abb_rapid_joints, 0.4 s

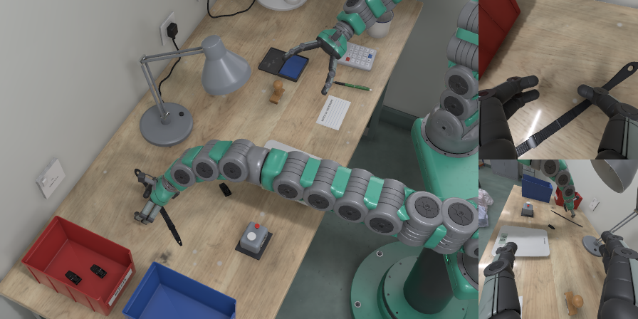R joints 52 5 27 35 24 14 -56, 492 -322 235, 70 62 -36, 72 -59 37, 126, tips 0 -75 146, 12 74 147, -12 74 147. L joints -1 27 -11 3 -15 17 109, 974 -26 34, 62 -1 -79, -16 -98 -11, 56, tips 0 37 135, 12 -36 136, -12 -36 136. Camera 728 848 1502, -2 -57 -82, -100 5 -1
T_ROB_R: MoveAbsJ [51.6,4.8,26.7,34.6,23.7,14.0,-55.6], vmax, fine, tool0;
T_ROB_R: g_MoveTo 126.1;
T_ROB_R: Set_thumb [0.0,-74.9,145.6];
T_ROB_R: Set_index [11.5,73.6,146.7];
T_ROB_R: Set_middle [-11.5,73.6,146.7];
T_ROB_L: MoveAbsJ [-1.5,27.5,-11.4,2.6,-14.8,17.5,109.2], vmax, fine, tool0;
T_ROB_L: g_MoveTo 55.6;
T_ROB_L: Set_thumb [0.0,37.0,135.1];
T_ROB_L: Set_index [11.5,-35.7,135.9];
T_ROB_L: Set_middle [-11.5,-35.7,135.9];

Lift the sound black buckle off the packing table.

T_ROB_L: MoveAbsJ [-1.8,28.0,-11.2,2.8,-15.6,16.6,110.0], vmax, fine, tool0;
T_ROB_L: g_MoveTo 55.8;
T_ROB_L: Set_thumb [0.0,36.9,134.9];
T_ROB_L: Set_index [11.5,-35.8,135.6];
T_ROB_L: Set_middle [-11.5,-35.8,135.6];
